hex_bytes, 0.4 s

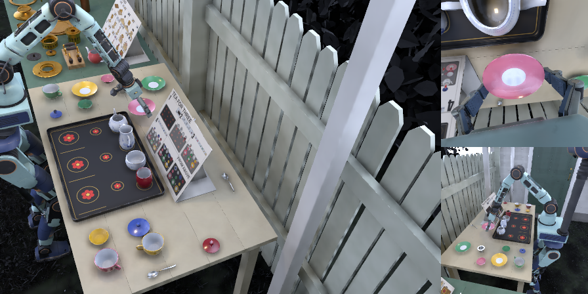R -266 1360 1609, 29 94 20, -59 1 81, 130. Base. Camera 1443, 6 70 71, 100 -9 0

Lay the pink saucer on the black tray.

B3BA8748A59181214920E800800800
